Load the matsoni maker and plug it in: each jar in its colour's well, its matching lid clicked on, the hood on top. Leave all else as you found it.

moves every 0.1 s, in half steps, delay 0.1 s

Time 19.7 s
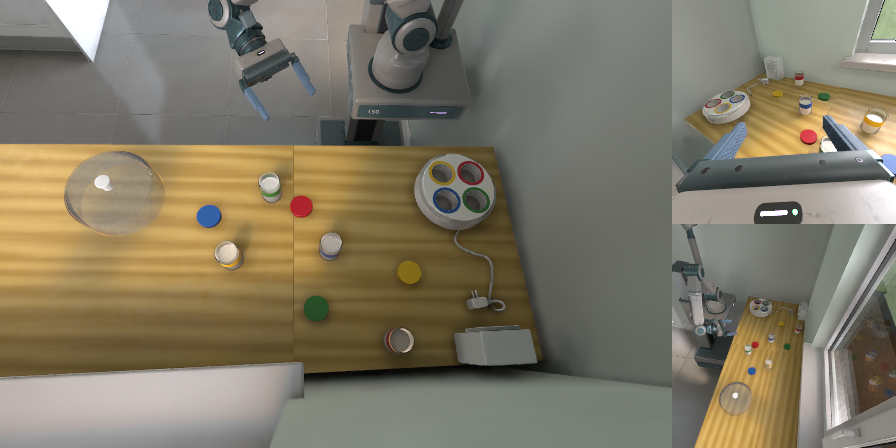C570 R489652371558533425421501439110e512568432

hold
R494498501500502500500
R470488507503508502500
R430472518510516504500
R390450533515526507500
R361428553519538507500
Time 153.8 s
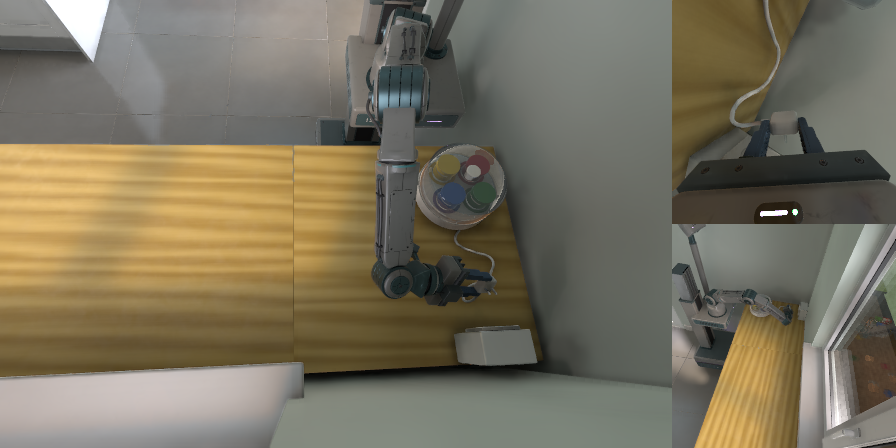C570 R600684281597523499521415548039e539623355

R500504486543510480500
R500504486543508480500
R501506484541508479500
R500506481540506480500
R499510478537506483500
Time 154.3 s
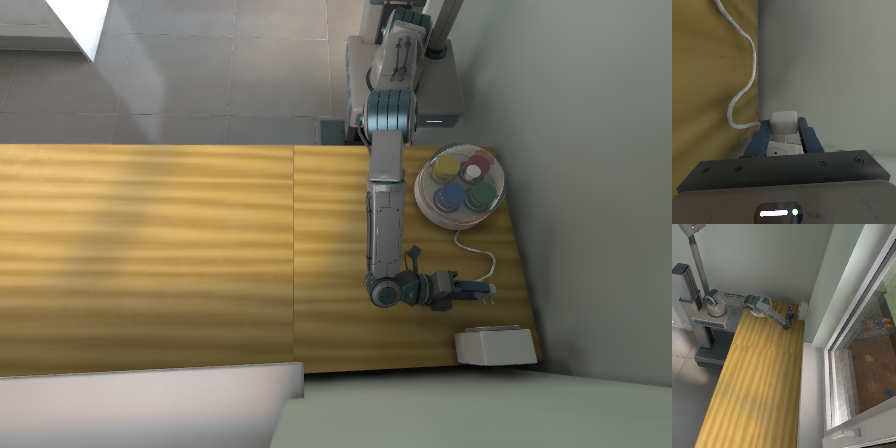C570 R599685277600507497507401515039e537631352

R497512475523504489500
R498516473511502493500
R498510480
hold
hold
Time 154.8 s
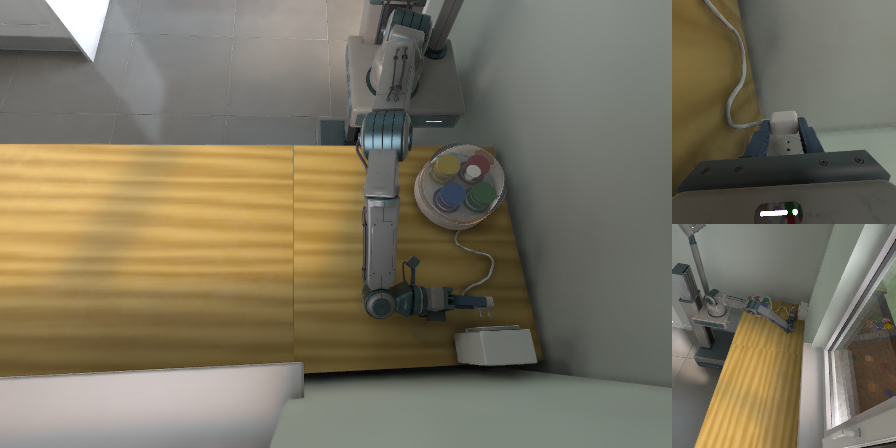C570 R599688271600500496500400500039e538643349

hold
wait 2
R500500500502500501500
hold
hold
R501498494
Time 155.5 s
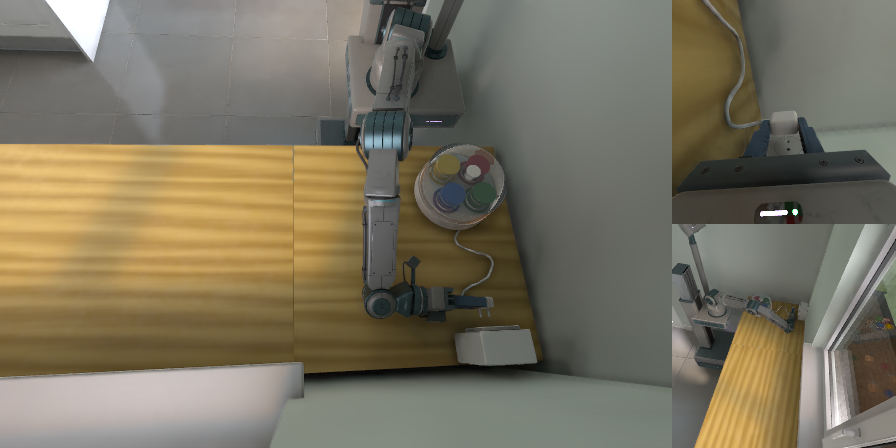C570 R599688271600500496500400500039e538643349

R506498487
R508498484
R505500484
R504498486
R504498486
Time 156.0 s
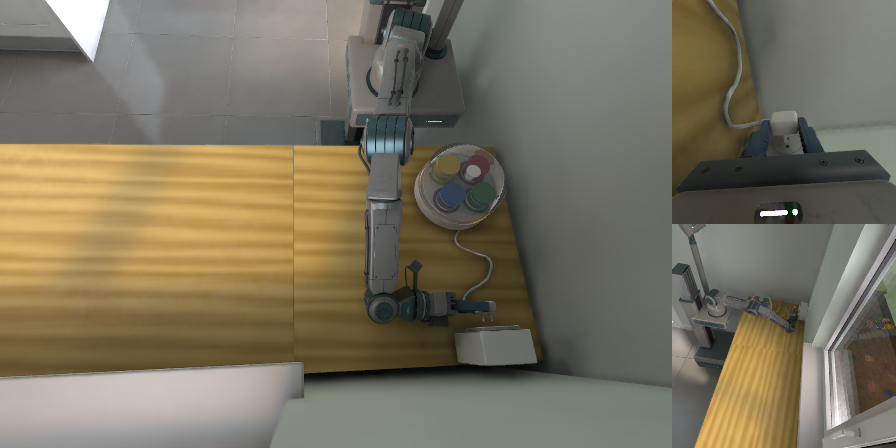C570 R600688268600500496500400500039e540646348

R504500486
R501500487
hold
hold
hold
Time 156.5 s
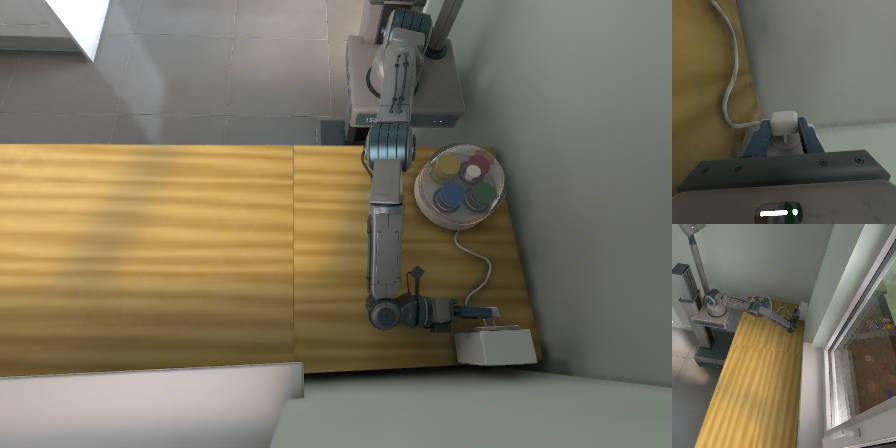C570 R601688265600500497500400500039e542650347

R496502491
R498502485500504500500
R498502477
R500502474501506498500
R498502477501506498500
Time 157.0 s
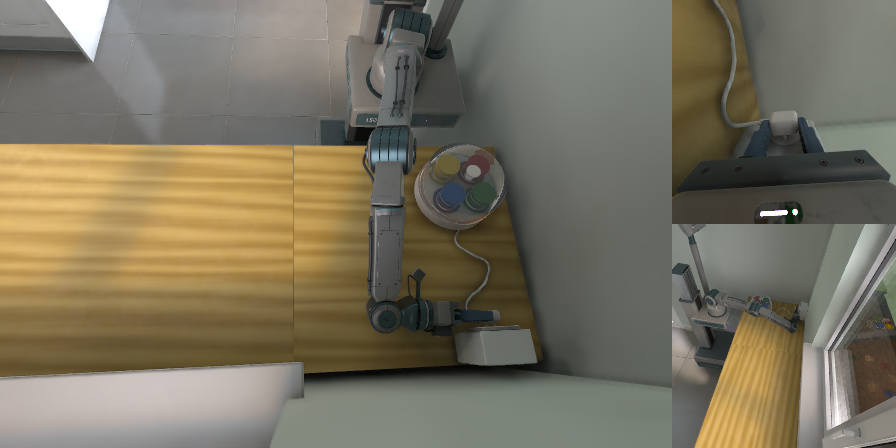C570 R601688263600501496501400500039e544655346

R499502476501508498500
R498502473
R499502471499510497500
R499502476
hold
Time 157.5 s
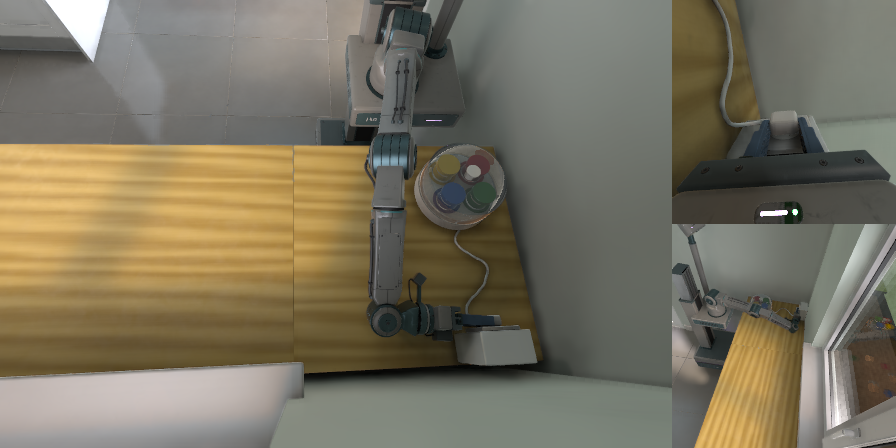C570 R601688261600500495500400500039e545659346

hold
R496502483501506498500
R496502491501504498500
R497502498500502500500
R496502502500500500500
hold
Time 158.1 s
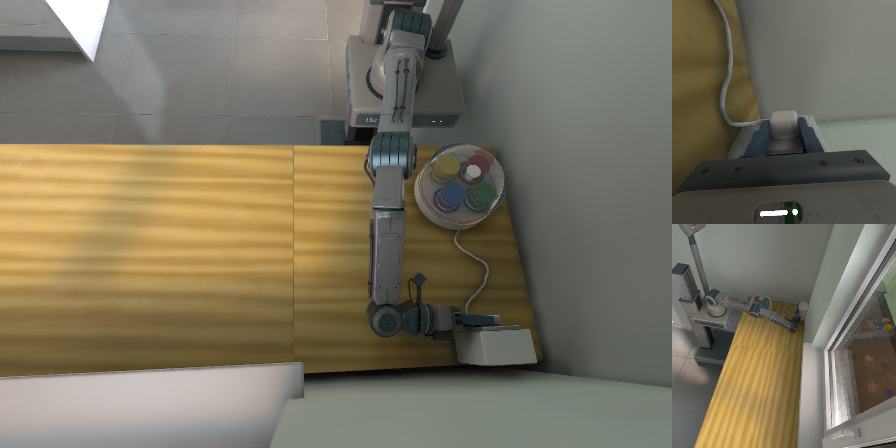C570 R601688261600500496500400500039e544657346

R494502501
hold
hold
R500500500
hold
hold
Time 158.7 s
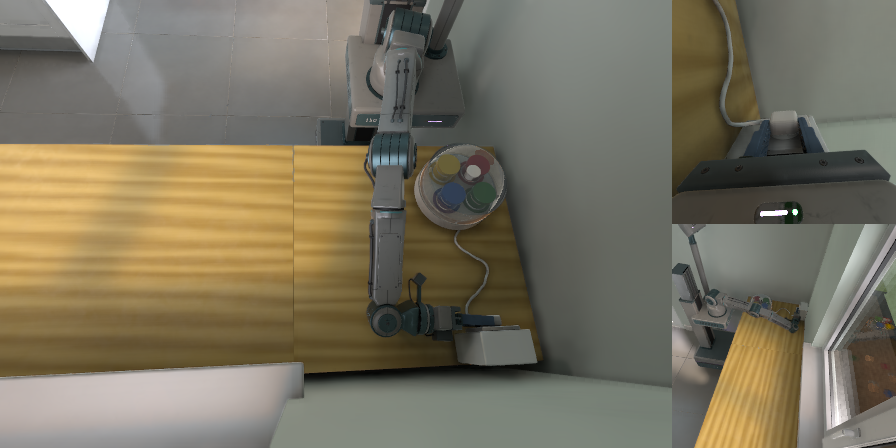C570 R601688261600501496501400500039e544657346

hold
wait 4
R500500500500500500516
hold
hold
hold
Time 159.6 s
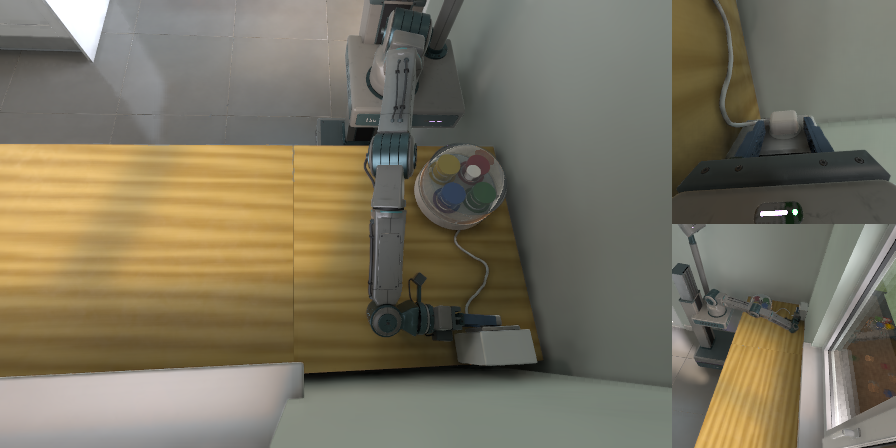C570 R601688261600501496501400500055e544657346

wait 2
R479500503
R455500508
R437494510
R438484516
R450462528
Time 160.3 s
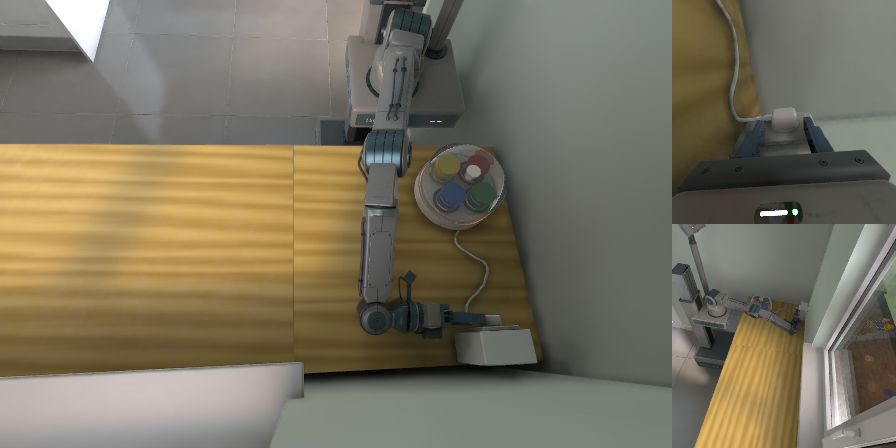C570 R592687262600500495500400500055e538654347

R460440541
R470432545
R475440541
R483456532
R489470521
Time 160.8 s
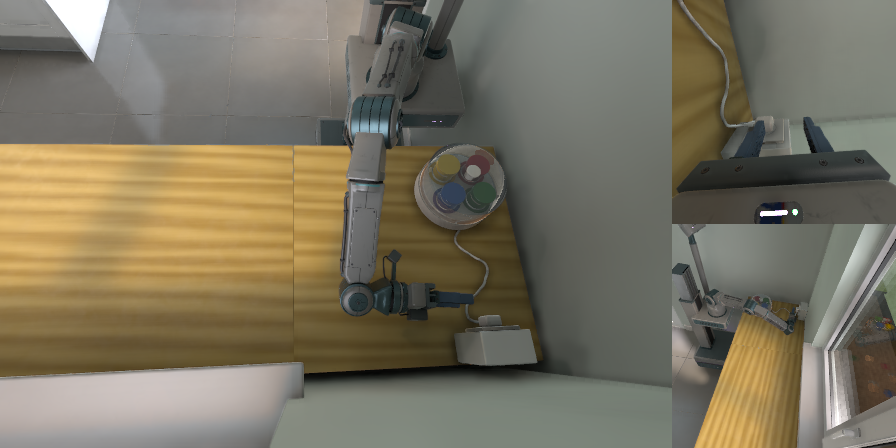C570 R583673272600501495501400500055e530632354

R496486510
hold
hold
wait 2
R500500500501500498500
hold
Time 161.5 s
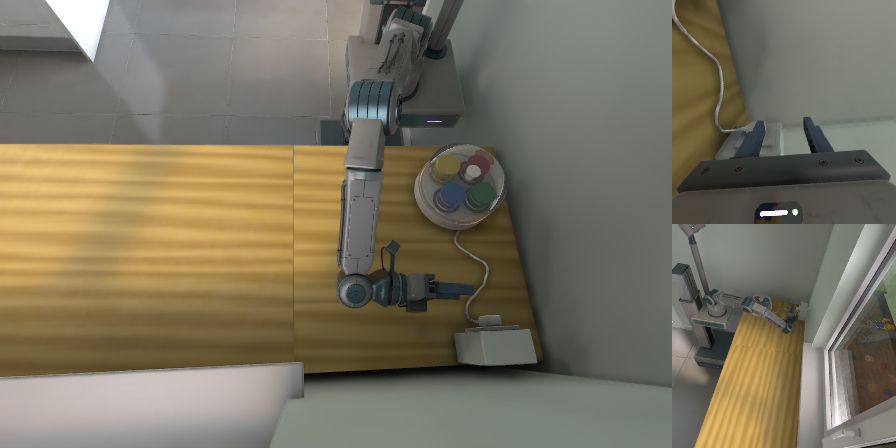C570 R583671274600501496501400500055e529630355

hold
hold
R499500502
hold
hold
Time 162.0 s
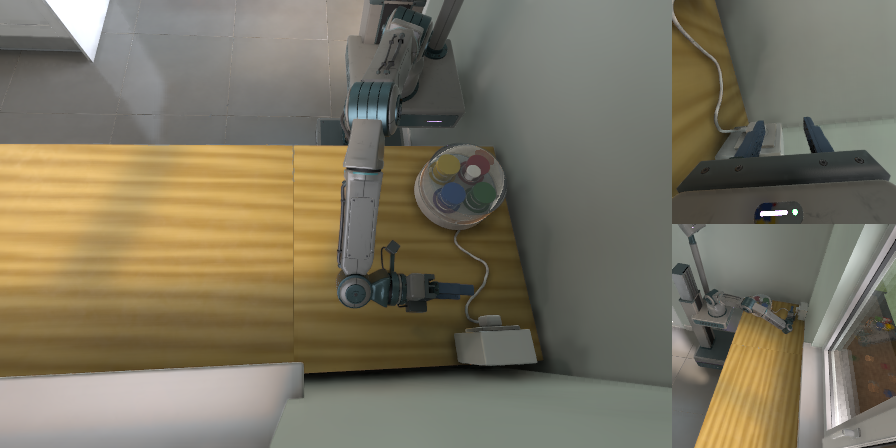C570 R582671274600500496500400500055e529630355

hold
hold
hold
hold
hold
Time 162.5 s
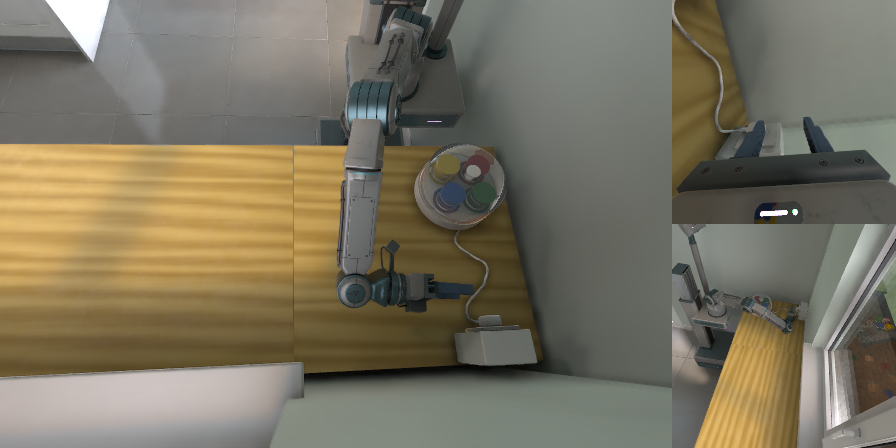C570 R582671275600500496500400500055e529630355

done
